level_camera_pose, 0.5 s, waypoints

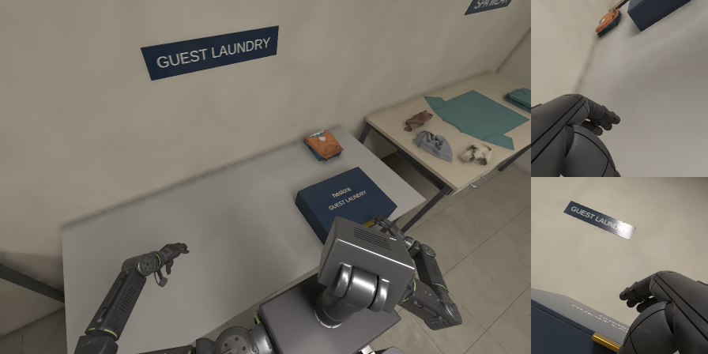R 552 979 516, -69 57 44, -29 -78 56, 81, tips 12 -11 103, 17 88 104, 3 89 106, -11 90 102, -23 84 88. L -291 933 341, 1 100 3, -50 3 -86, 81, tips 13 10 103, 18 -87 105, 3 -89 105, -11 -90 102, -23 -86 87. Base. Camera 1116, 4 77 64, 100 -5 0
R638745379431557544471422556081t500500500i500500500m500500500r500500500l500500500 L427733335501600503450503414081t500500500i500500500m500500500r500500500l500500500 B500500500

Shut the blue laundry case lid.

R642728375451578539462440571081i500501500r500501500l499503498 L431722320503599511472512405081t500501500i500498499r500499500l500499499 B500501500
